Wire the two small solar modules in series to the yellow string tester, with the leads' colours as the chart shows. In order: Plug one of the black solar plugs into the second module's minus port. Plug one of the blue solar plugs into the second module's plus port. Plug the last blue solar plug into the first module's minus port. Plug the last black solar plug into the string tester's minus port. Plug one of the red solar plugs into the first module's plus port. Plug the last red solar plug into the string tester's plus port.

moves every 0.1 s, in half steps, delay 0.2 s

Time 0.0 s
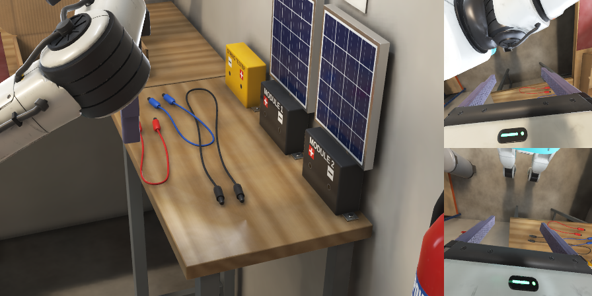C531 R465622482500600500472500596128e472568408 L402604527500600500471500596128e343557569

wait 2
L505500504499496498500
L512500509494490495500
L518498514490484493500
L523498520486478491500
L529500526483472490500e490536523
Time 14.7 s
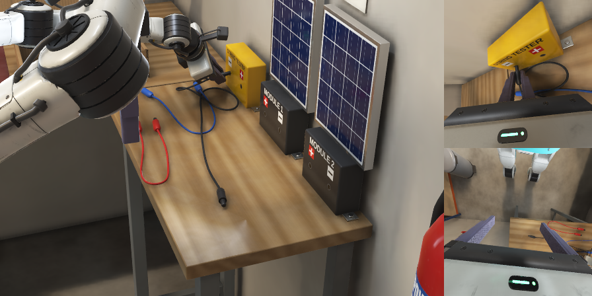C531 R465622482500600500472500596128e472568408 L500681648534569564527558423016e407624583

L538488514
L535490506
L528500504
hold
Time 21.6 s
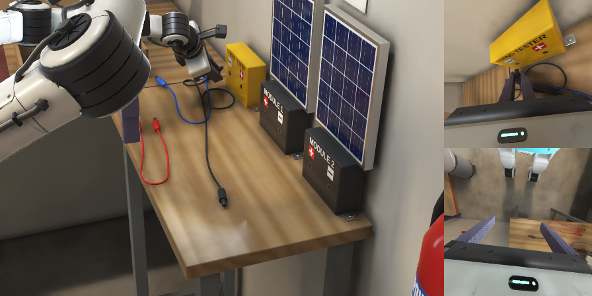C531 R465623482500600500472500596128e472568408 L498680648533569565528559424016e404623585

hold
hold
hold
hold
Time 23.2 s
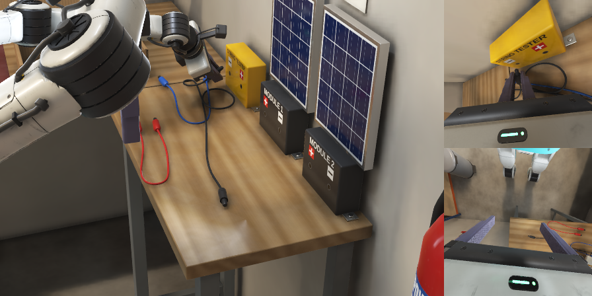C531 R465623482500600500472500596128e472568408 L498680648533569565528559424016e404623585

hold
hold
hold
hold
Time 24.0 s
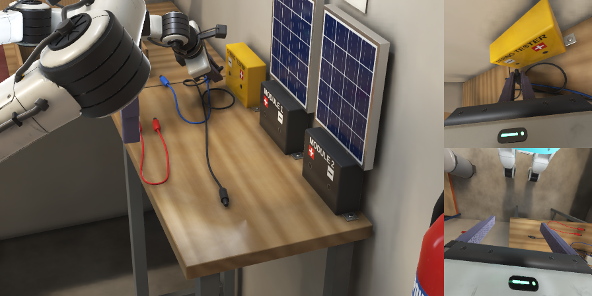C531 R465623482500600500472500596128e472568408 L498680648533569565528559424016e404623585

hold
hold
hold
hold
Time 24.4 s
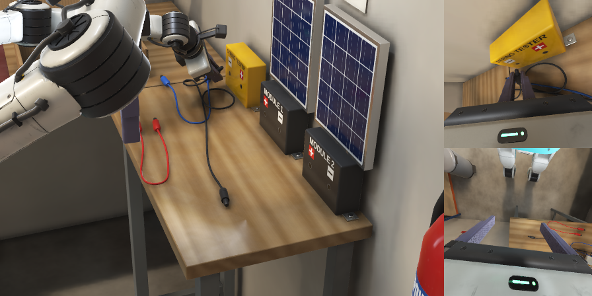C531 R465623482500600500472500596128e472568408 L498680648533569565528559424016e404623585

hold
hold
hold
hold
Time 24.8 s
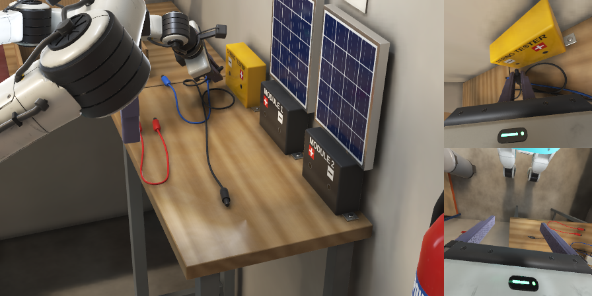C531 R465623482500600500472500596128e472568408 L498680648533569565528559424016e404623585

hold
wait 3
L483498490
L464494482498500501500
L447492472493504508500
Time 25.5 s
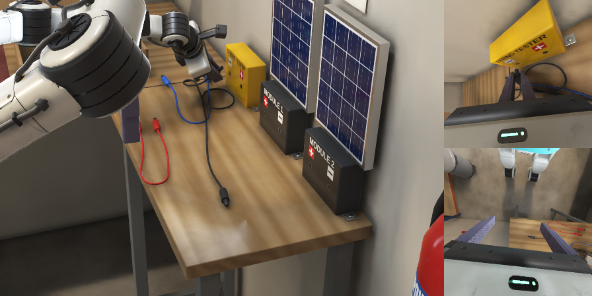C531 R465623482500600500472500596128e472568408 L498680648533569565528559424016e404623585

L438492467488510517500
L435494464479516526500
L437494462471524534500
L441496464466528538500
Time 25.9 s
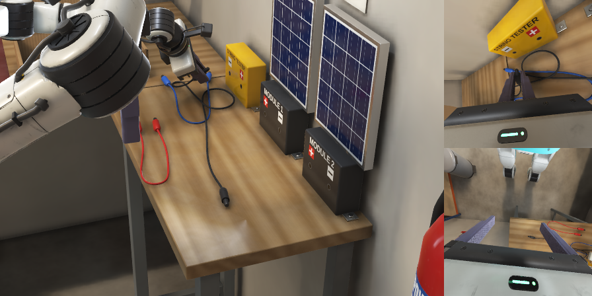C531 R465623482500600500472500596128e472568408 L488678642531573561522557421016e393621590

L446500465466530538500
L450502463465530534500
L450506463466532531500
L450516463463532528500
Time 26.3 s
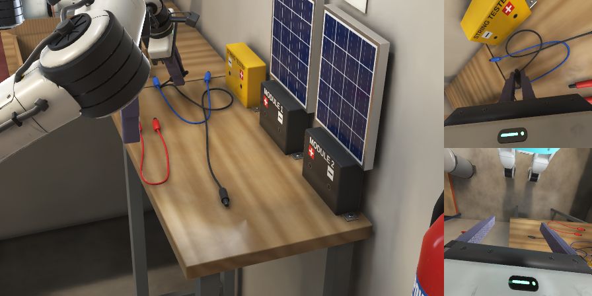C531 R465623482500600500472500596128e472568408 L475678635519591537492539408016e389616591

L451526462464530525500
L463534470472524519500
L477538482483516510500
L490534493492508506500
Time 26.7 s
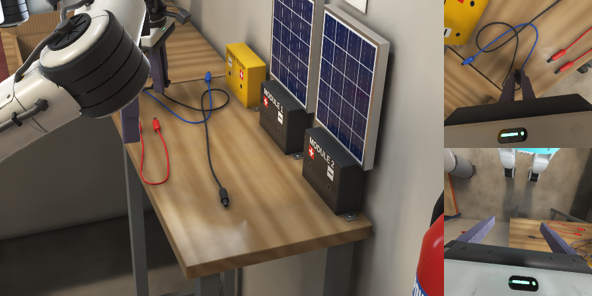C531 R465622482500600500472500596128e472568408 L464681626505600508465509407016e392616591

L496528498
L500520500
L501512502502500499514
hold
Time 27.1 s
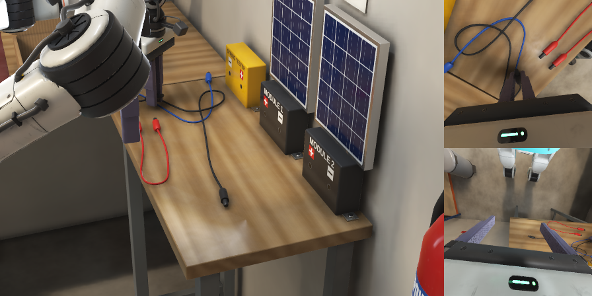C531 R465622482500600500472500596128e472568408 L461688624499600499458499409016e395618590

hold
hold
hold
hold
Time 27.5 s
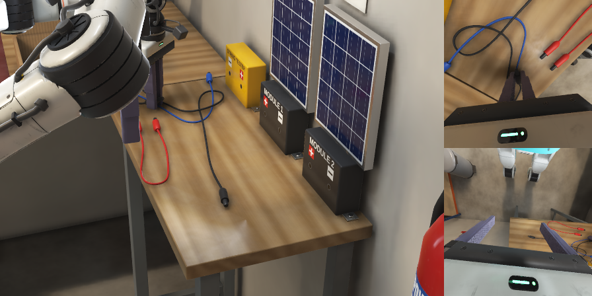C531 R465622482500600500472500596128e472568408 L461690624500600500458500409029e395618590

hold
hold
hold
hold
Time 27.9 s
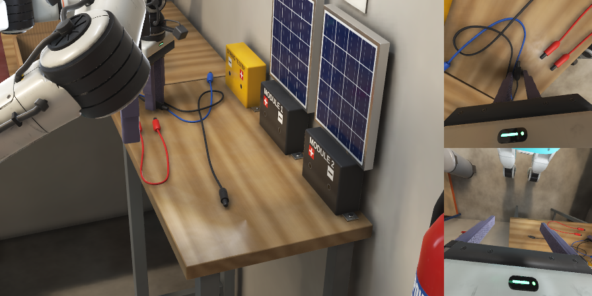C531 R465623482500600500472500596128e472568408 L461690624500600500458500409030e395618590

hold
hold
hold
hold
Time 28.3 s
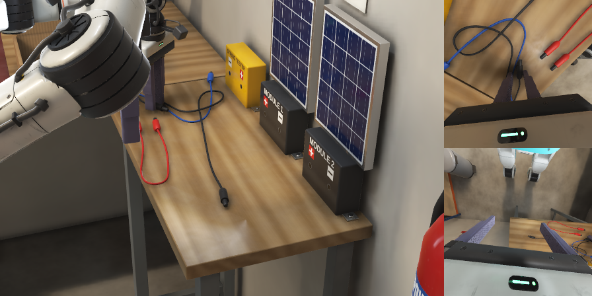C531 R465623482500600500472500596128e472568408 L461690624500600500458500409030e395618590

hold
hold
hold
hold
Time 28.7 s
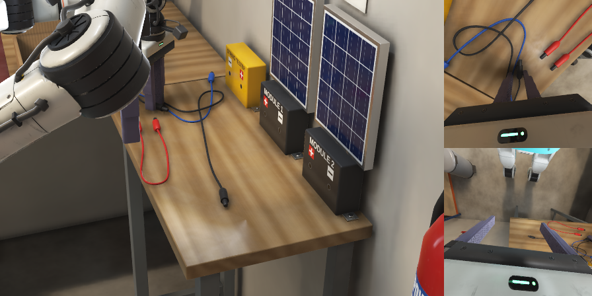C531 R465622482500600500472500596128e472568408 L461690624500600500458500409030e395618590

hold
hold
hold
hold
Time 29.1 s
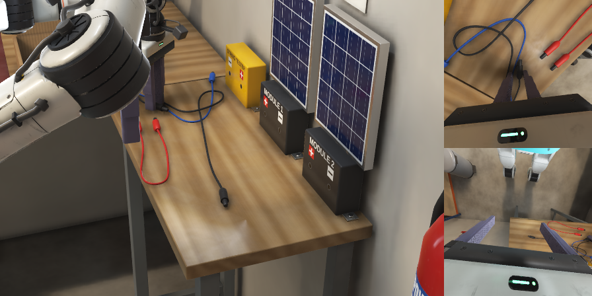C531 R465622482500600500472500596128e472568408 L461690624500600500458500409030e395618590

hold
hold
hold
hold
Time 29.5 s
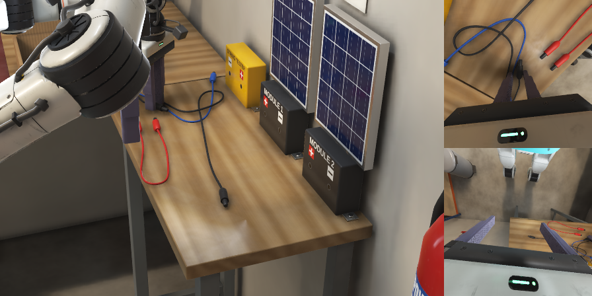C531 R465622482500600500472500596128e472568408 L461690624500600500458500409030e395618590

hold
hold
hold
hold
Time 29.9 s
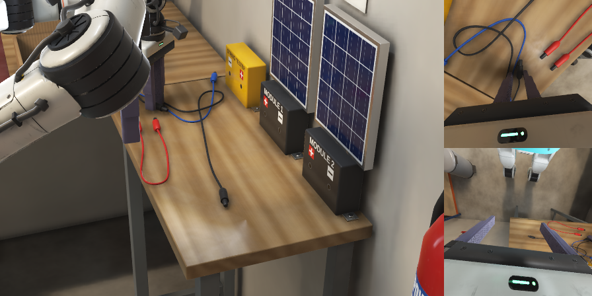C531 R465622482500600500472500596128e472568408 L461690624500600500458500409030e395618590

hold
hold
hold
hold
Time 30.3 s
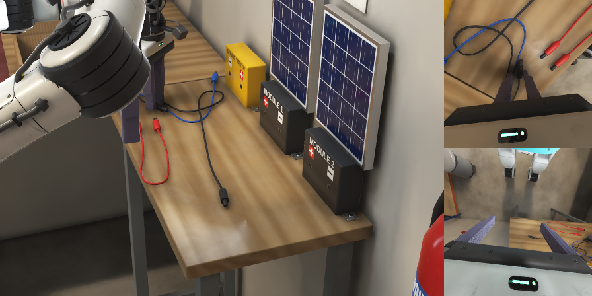C531 R465622482500600500472500596128e472568408 L461690624500600500458500409030e395618590

hold
hold
hold
hold
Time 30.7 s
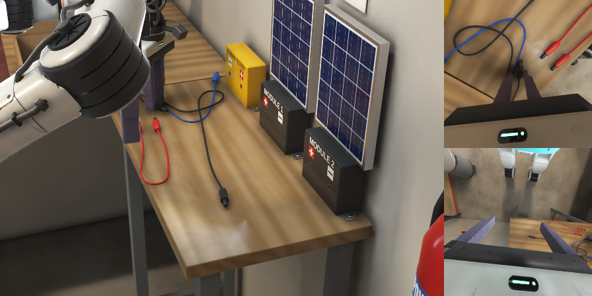C531 R465622482500600500472500596128e472568408 L461690624500600500458500409030e395618590

hold
hold
hold
hold
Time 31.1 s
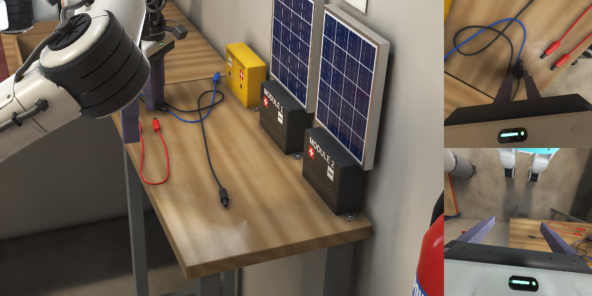C531 R465622482500600500472500596128e472568408 L461690624500600500458500409030e395618590

hold
hold
hold
hold
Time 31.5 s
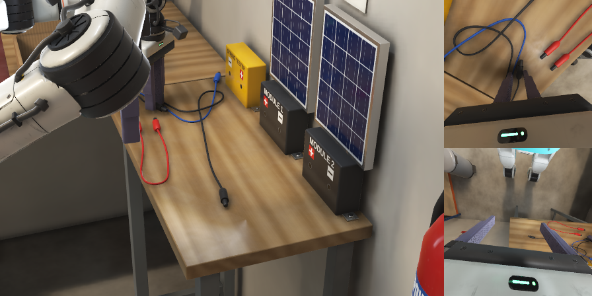C531 R465622482500600500472500596128e472568408 L461690624500600500458500409030e395618590

hold
hold
hold
hold
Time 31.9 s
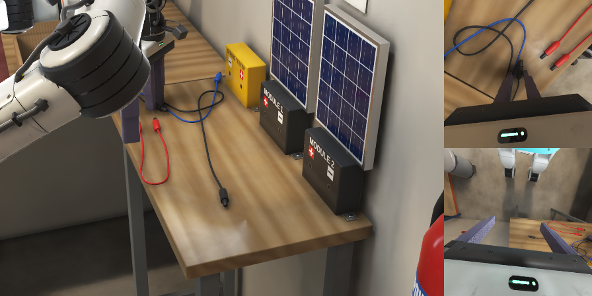C531 R465622482500600500472500596128e472568408 L461690624500600500458500409030e395618590

hold
hold
hold
hold
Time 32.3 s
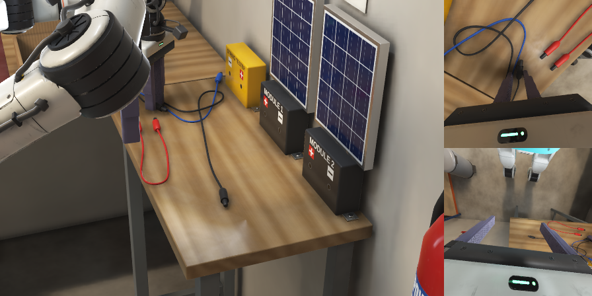C531 R465622482500600500472500596128e472568408 L461690624500600500458500409030e395618590

hold
hold
hold
hold
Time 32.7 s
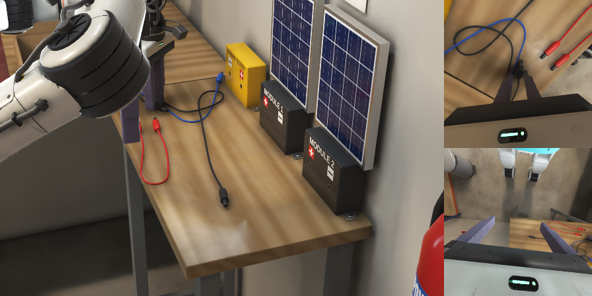C531 R465622482500600500472500596128e472568408 L461690624500600500458500409030e395618590

hold
hold
hold
hold
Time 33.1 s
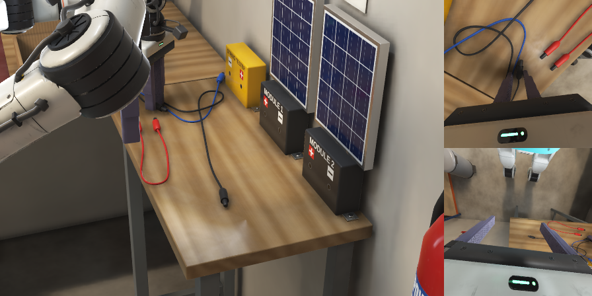C531 R465622482500600500472500596128e472568408 L461690624500600500458500409030e395618590

hold
hold
hold
hold
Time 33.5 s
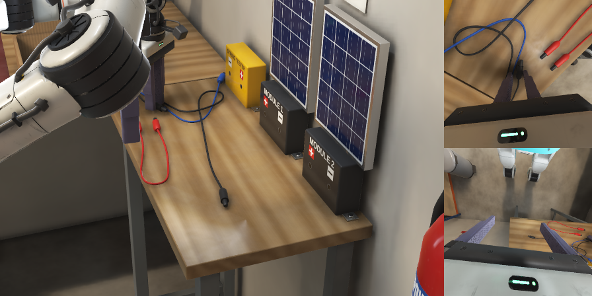C531 R465622482500600500472500596128e472568408 L461690624500600500458500409030e395618590

hold
hold
hold
hold
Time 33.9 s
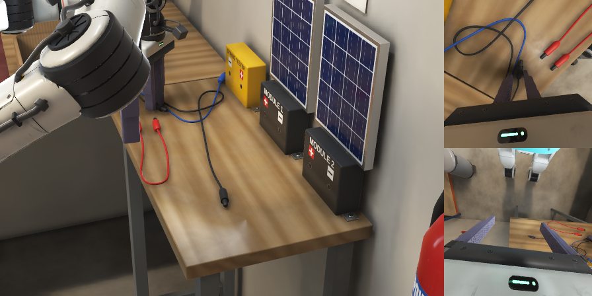C531 R465622482500600500472500596128e472568408 L461690624500600500458500409030e395618590

hold
hold
hold
hold
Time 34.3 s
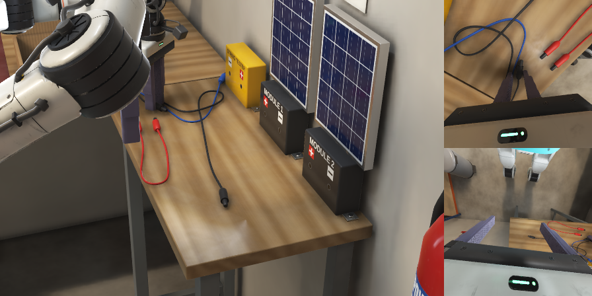C531 R465622482500600500472500596128e472568408 L461690624500600500458500409030e395618590

hold
hold
hold
hold
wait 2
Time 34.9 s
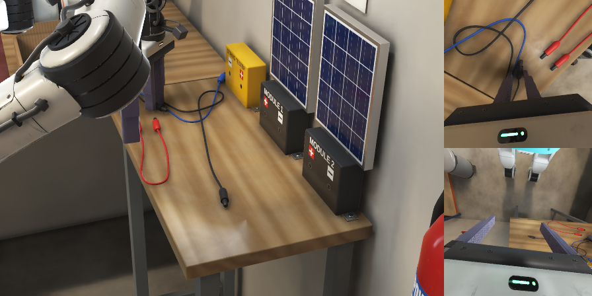C531 R465622482500600500472500596128e472568408 L461690624500600500458500409030e395618590

hold
hold
hold
hold
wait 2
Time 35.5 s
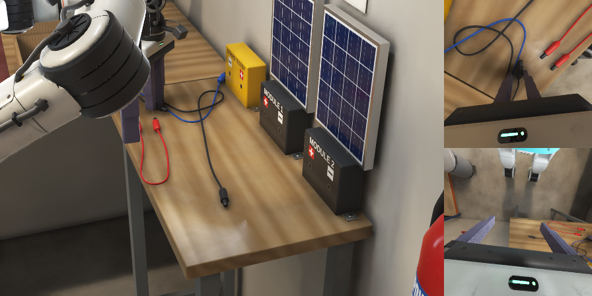C531 R465622482500600500472500596128e472568408 L461690624500600500458500409030e395618590

hold
hold
hold
hold
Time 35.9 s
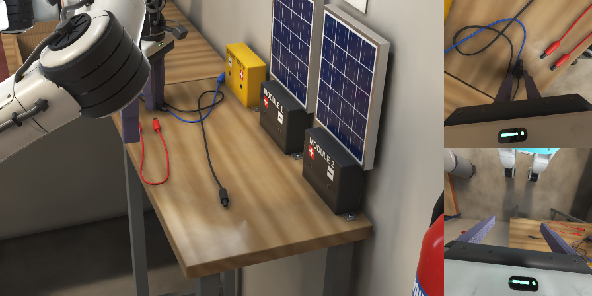C531 R465622482500600500472500596128e472568408 L461690624500600500458500409030e395618590

hold
hold
hold
hold
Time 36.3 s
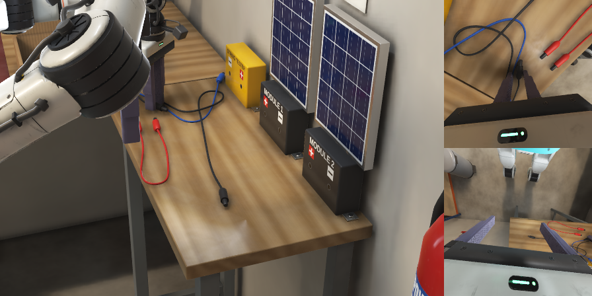C531 R465622482500600500472500596128e472568408 L461690624500600500458500409030e395618590

hold
hold
L500484500496504495500
L498468501489508488500
L495464504479518476500
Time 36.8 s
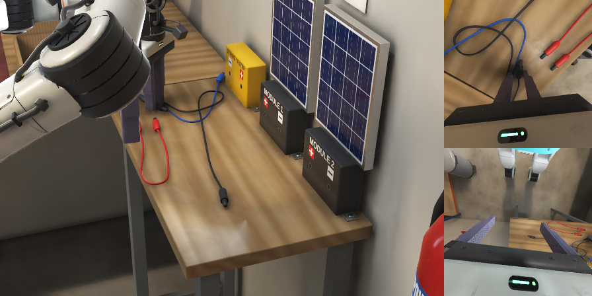C531 R465623482500600500472500596128e472568408 L461689624500600500457500410030e394618590

L494472505472528463500
L490482507474528462500
L489488508479524466500
L488494507485518474500
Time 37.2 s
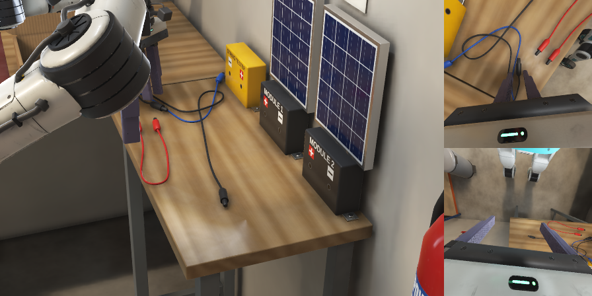C531 R465622482500600500472500596128e472568408 L460683625519597483443496418030e386617592

L489496506490510483500
L495498504494506489500
L498500501
L498502501499502498500
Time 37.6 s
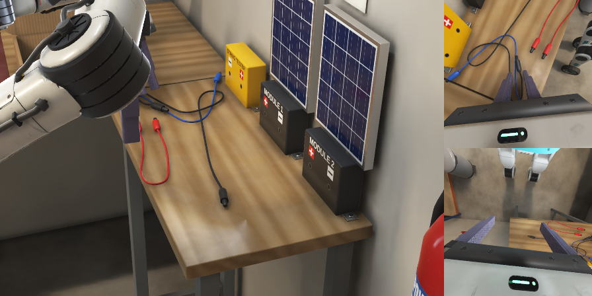C531 R465622482500600500472500596128e472568408 L458681626533590470434499425030e383618592

hold
hold
hold
hold
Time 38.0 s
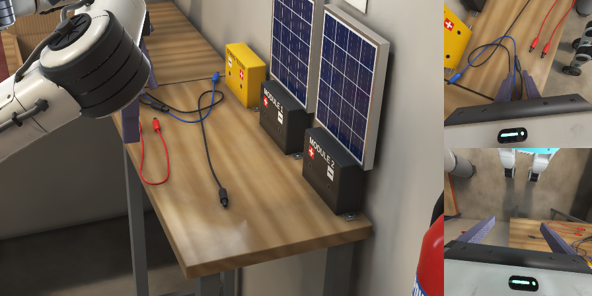C531 R465623482500600500472500596128e472568408 L457681626534589469433500426030e383619592

hold
hold
hold
hold
